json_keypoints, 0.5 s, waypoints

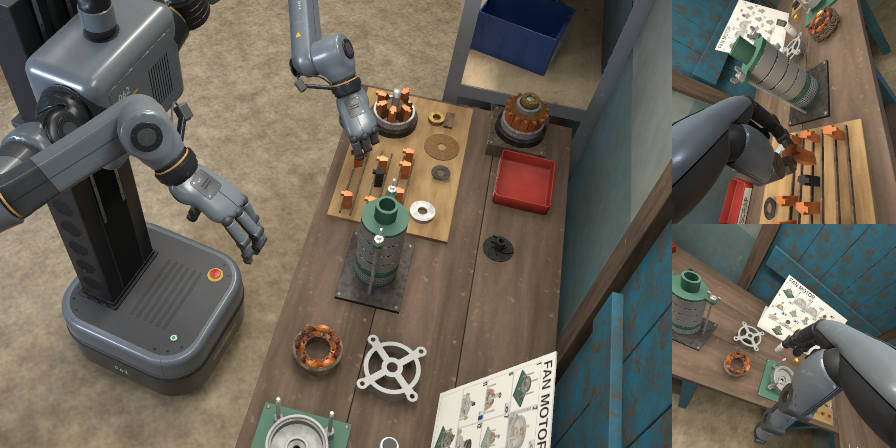R 478 -288 1185, 0 0 -100, 100 0 0, 96, tips 17 -13 122, 29 106 124, 6 107 125, -18 107 121. L 540 174 948, 22 14 -97, -69 72 -5, 1, tips 16 -35 123, 25 -59 124, 6 -45 63, -14 -42 57. Base. Camera 879 -875 2143, -21 56 -80, 91 41 5
{"right": {"points": [477.9, -288.2, 1304.7, 419.8, -288.2, 1184.7, 535.8, -288.2, 1184.6], "thumb": [16.8, -12.7, 121.9], "index": [29.1, 105.9, 123.5], "middle": [5.6, 107.0, 124.6], "ring": [-18.0, 106.8, 121.1]}, "left": {"points": [513.6, 156.4, 1064.1, 532.4, 181.1, 947.8, 546.7, 166.1, 948.7], "thumb": [16.3, -34.6, 123.3], "index": [24.6, -58.6, 124.3], "middle": [5.6, -44.9, 63.0], "ring": [-13.5, -42.3, 56.5]}, "base": [0.0, 0.0, 0.000]}

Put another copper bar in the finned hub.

{"right": {"points": [478.3, -288.3, 1304.5, 420.2, -288.4, 1184.5, 536.2, -288.3, 1184.4]}, "left": {"points": [538.2, 200.9, 1072.2, 536.3, 231.3, 955.7, 556.4, 230.7, 956.9], "thumb": [18.3, -42.6, 121.2], "index": [24.6, -50.9, 121.5], "middle": [5.6, -45.2, 62.9], "ring": [-13.4, -42.5, 56.2]}, "base": [0.2, 0.0, -0.001]}
